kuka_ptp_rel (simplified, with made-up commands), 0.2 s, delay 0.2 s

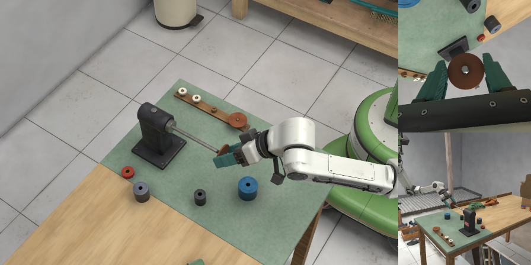R joints -48 33 92 113 -47 -59 44, 691 -325 149, 26 -72 -65, 93 0 37, 57. Torso joints 521. Base. Camera 1308 82 1256, -47 -37 -80, -58 82 -4

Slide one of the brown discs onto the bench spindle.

PTP_REL {A1 7.15, A2 -0.72, A3 -4.32, A4 -2.39, A5 2.35, A6 0.26, A7 -2.10}
GRIP(46.8)
